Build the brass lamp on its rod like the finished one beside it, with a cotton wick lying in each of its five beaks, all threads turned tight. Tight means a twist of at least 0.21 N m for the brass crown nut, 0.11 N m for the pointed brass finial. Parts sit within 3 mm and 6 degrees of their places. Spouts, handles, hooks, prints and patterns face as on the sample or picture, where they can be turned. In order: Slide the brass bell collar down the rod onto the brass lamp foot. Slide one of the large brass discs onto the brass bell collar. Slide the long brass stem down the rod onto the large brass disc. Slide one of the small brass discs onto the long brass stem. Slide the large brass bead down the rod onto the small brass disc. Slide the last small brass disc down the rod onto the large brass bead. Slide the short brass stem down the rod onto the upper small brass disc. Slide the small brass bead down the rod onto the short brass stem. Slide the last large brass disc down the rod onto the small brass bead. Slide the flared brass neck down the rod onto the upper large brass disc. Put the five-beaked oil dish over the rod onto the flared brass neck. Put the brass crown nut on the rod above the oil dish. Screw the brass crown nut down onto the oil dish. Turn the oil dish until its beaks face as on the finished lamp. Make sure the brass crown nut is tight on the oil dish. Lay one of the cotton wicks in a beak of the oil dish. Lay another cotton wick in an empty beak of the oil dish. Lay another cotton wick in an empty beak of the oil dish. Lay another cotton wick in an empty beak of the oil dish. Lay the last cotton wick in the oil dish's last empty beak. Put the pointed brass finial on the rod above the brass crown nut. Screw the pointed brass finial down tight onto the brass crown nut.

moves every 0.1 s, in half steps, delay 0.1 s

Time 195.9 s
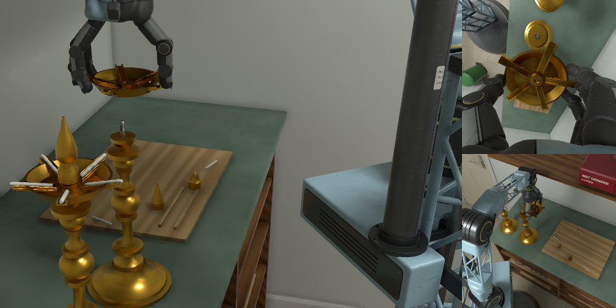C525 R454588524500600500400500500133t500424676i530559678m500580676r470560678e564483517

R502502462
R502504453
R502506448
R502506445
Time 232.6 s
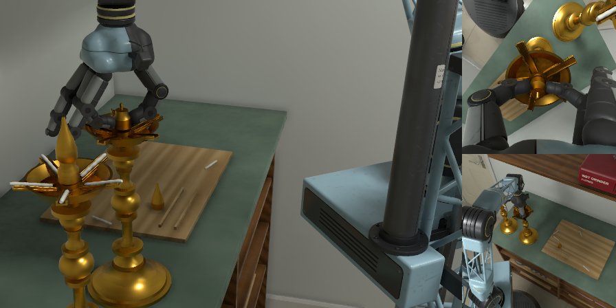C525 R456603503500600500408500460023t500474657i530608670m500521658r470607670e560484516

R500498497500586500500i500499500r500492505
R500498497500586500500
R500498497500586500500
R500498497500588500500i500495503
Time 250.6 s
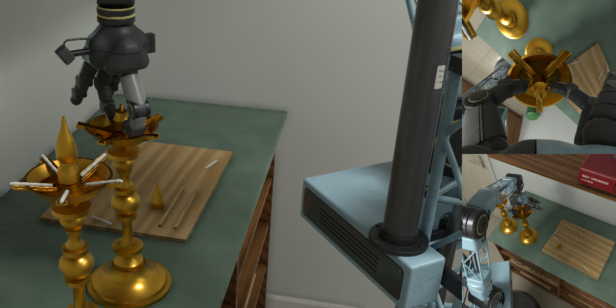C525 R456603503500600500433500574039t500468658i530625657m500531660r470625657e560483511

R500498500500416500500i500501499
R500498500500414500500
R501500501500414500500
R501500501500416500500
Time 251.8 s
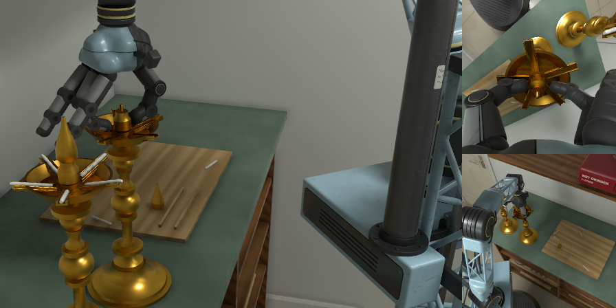C525 R456603503500600500427500432039t500468658i530623658m500531660r470625657e560484518

hold
Rt500503500m500497500
Rt500505500m500495500
Rt500505500m500495500
Rt500504500m500495500
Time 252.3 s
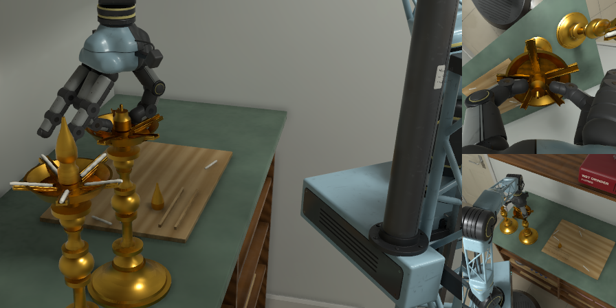C525 R456603503500600500427500432033t500471658i530623658m500527660r470625657e560484518

Rt500498500m500495500
Rm500495500
Rm500495500
Rt500501499m500498499
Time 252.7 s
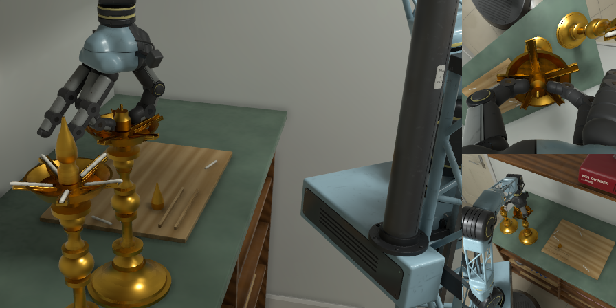C525 R456603503500600500427500432028t500470658i530623658m500521661r470625657e560484518

Rt500507497i500499501m500491495r500496504
Rt500512495i500495504m500483490r500493506
R500498500500504500500t500514494i500491507m500479488r500493506
R500498500500514500500i500491507r500492506
R500498500500528500500t500514494i500492506m500478489r500492506
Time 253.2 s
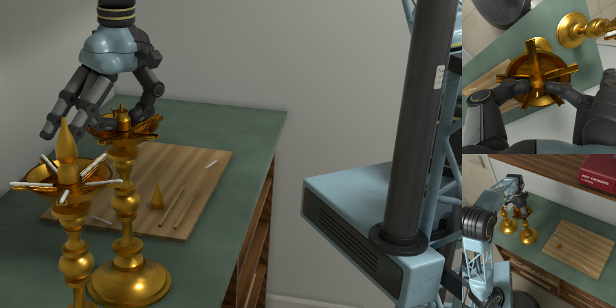C525 R456603503500600500425500434023t500473657i530617663m500520659r470618662e559484517

R500496500500548500500i500492505r500492506
R501496501500566500500i500492505r500492505
R503498500500578500500i500492505r500492505
R501498499500584500500i500492505m500478488r500492505
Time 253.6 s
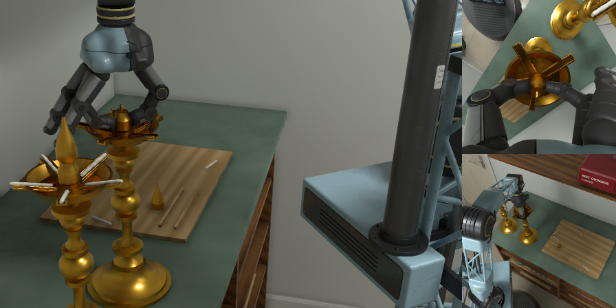C525 R456603503500600500406500467023t500474657i530607670m500520660r470609669e560484516

R501498499500586500500i500492504r500492505
R501498499500586500500
R503498497500586500500
R503498497500586500500i500496502
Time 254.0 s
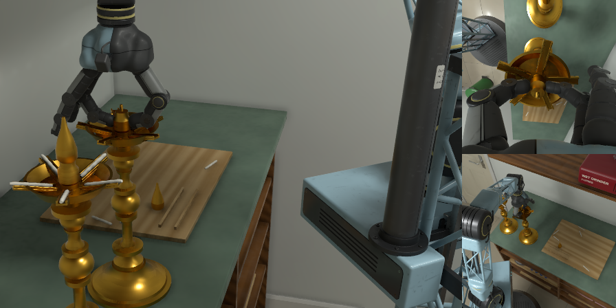C525 R456603504500600500405500530023t500474657i530598675m500520660r470600674e560484513

R501498496500586500500
R501498496500586500500
R501498496500584500500
R501498496500584500500
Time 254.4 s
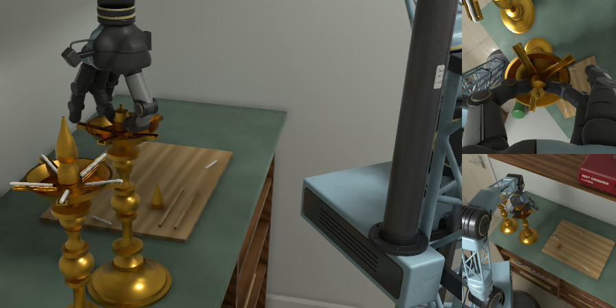C525 R456603504500600500435500576023t500474657i530595676m500520660r470600675e560484511

R500498494500586500500
R500498494500586500500
R500498494500586500500
R500498494499586501500
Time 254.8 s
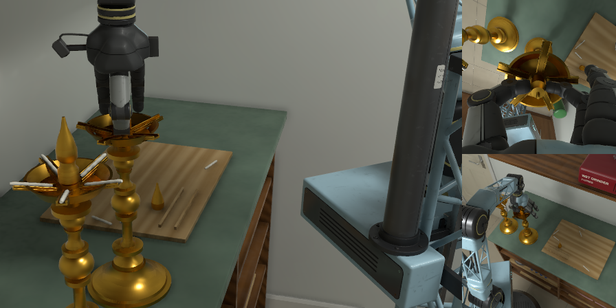C525 R456603504500600501493499600023t500474657i530595676m500520660r470600675e560483509

R499498493499586501500
R497498494500586500500
R497498494500582500500
R497498494500576500500
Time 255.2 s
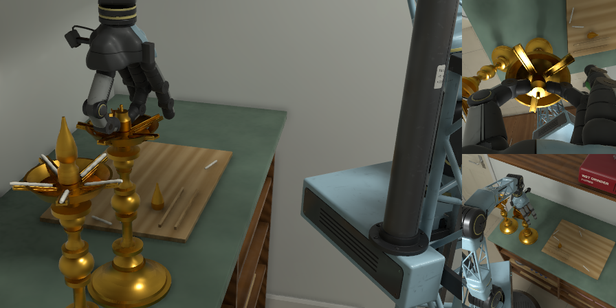C525 R456603504500600500554500584023t500475657i530595676m500521660r470600675e560483507

R497498494499564501500
R497498494499546501500
R497498494500528500500
hold
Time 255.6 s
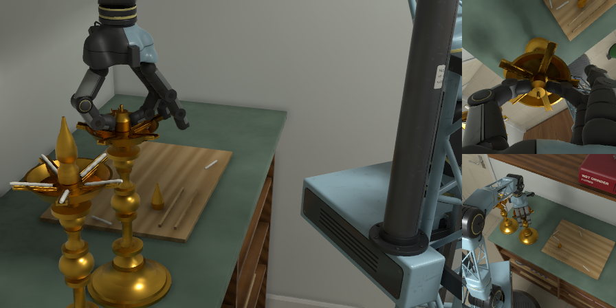C525 R457603504500600500587500548023t500475657i530595676m500521660r470600675e560483506

hold
hold
Rt500507497m500486494
R496498496499496501500t500501500m500498500
Rt500499500m500499500
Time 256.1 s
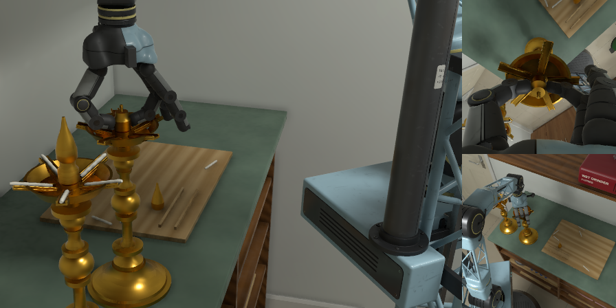C525 R457603504501600500589499546024t500475658i530595676m500522660r470600675e560483506

R499498496500494500500m500499500
R499500496500484500500t500499499m500499499
R499500499500472500500t500498500m500499499
R500500500500454500500t500495500m500502499
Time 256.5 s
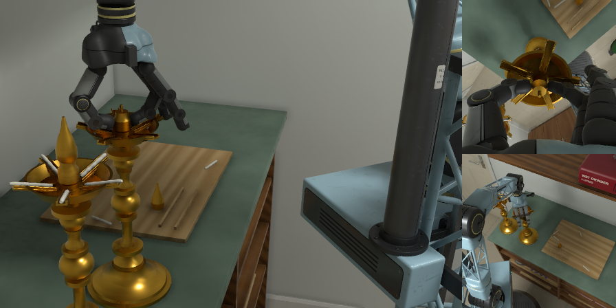C525 R456603503500600500586500551028t500474658i530595676m500525662r470600675e560483506

R500500500500436500500t500493500i500514492m500506498r500512493
R499500499500424500500t500495500i500522487m500507498r500515491
R499500501501418501500i500523485r500514491
R500500500500414500500i500516489m500501500r500509493
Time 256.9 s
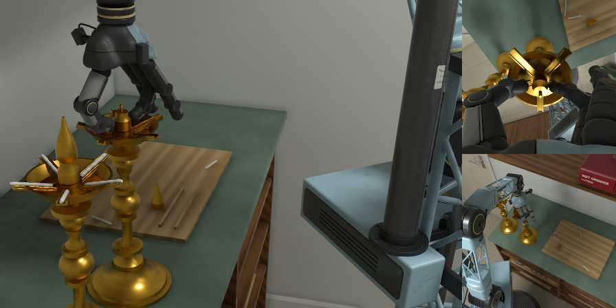C525 R456603503500600500551500586039t500468657i530611668m500530660r470611668e560483508

R503500500500414500500i500510492r500506495
R501500501500416500500r500505496
R500500500500416500500i500502498r500507495
R500500500500414500500i500503497r500505495
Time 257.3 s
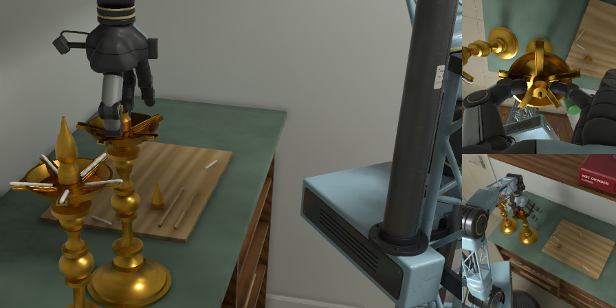C525 R456603503500600500490500599040t500467657i530622660m500531660r470616664e560483510

R500500500500414500500i500504496r500505496e501500501
R501498501500416500500r500505496
R501498499500416500500i500504496r500508493
R501500501500416500500i500505496r500505496
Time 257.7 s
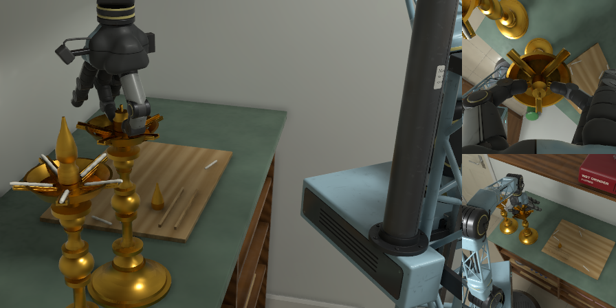C525 R456603503500600500433500574040t500467657i530622660m500531660r470621660e560484511

R501500501500416500500
R501500499500414500500i500503497
R500500500500414500500
R500500500500416500500
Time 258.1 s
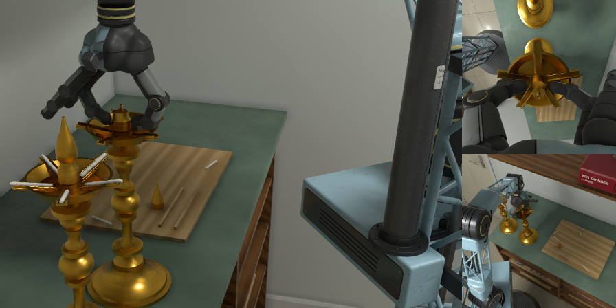C525 R456603503500600500402500520040t500467657i530625656m500531660r470624657e560484514

R500498500500416500500
R501498501500418500500
R501500501500422500500
R500500500500432500500
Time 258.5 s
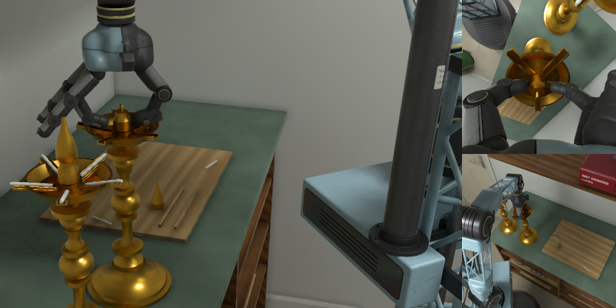C525 R456603503500600500409500459040t500467657i530625656m500531660r470624657e560484516

R500500500500450500500
R500500500500470500500
R501500501500486500500
hold
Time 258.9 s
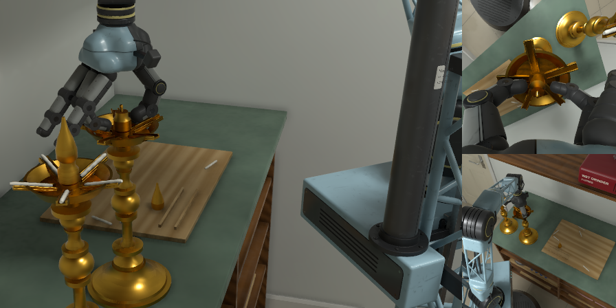C525 R456603503500600500427500432040t500467657i530625656m500531660r470624657e560484517

hold
R500500500t500501500
Rt500505500m500496500
hold
Rm500495500
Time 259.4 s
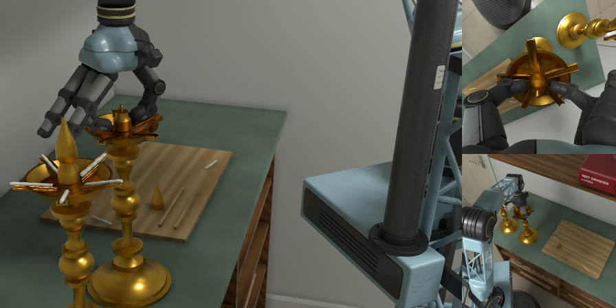C525 R456603503500600500427500432036t500469657i530625656m500529660r470624657e560484517

Rt500503500m500496500
Rt500498500m500496500
Rm500496500
Rm500496500
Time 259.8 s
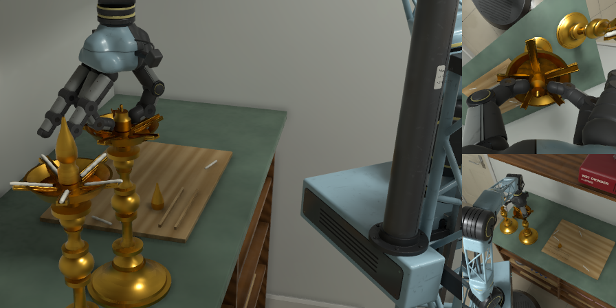C525 R456603503500600500427500432030t500470658i530625656m500523660r470624657e560484517

Rm500496500
Rt500501500m500499500
Rt500506499i500497503m500494498r500498502
Rt500510496i500493506m500487493r500494505
Rt500513495i500493506m500482490r500493506
Ri500492506m500482490r500493506
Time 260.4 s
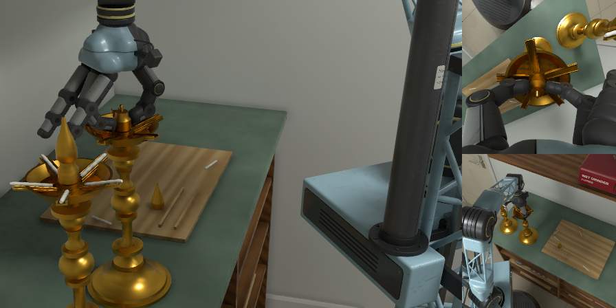C525 R456603503500600500427500432025t500472657i530623659m500521660r470623659e560484517

Rt500513495i500492506m500481490r500492506
R500498500500506500500i500492506m500480490r500492506
R500498500500514500500i500492505r500492506
R500498500500512500500i500492505r500492505
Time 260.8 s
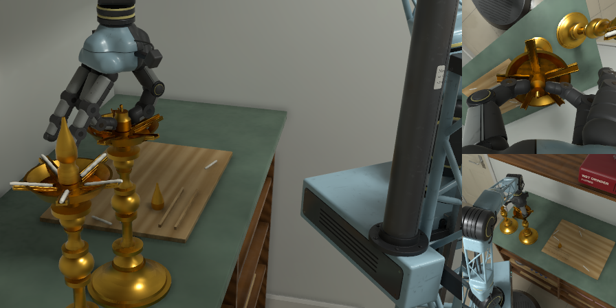C525 R456603503500600500425500434023t500474657i530612667m500520659r470612667e560484517

Ri500492505r500495503
Ri500492505
Ri500492505r500496502
hold
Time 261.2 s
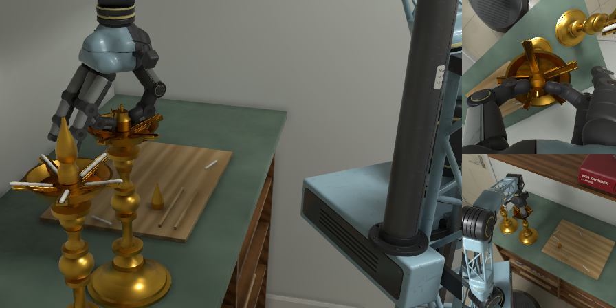C525 R456603503500600500422500437023t500473657i530604672m500520659r470606671e560484517

R500500500500510500500i500497501r500495503
R500500500500522500500r500495502
R500498500500540500500
R500500500500560500500t500514493i500497501m500478488
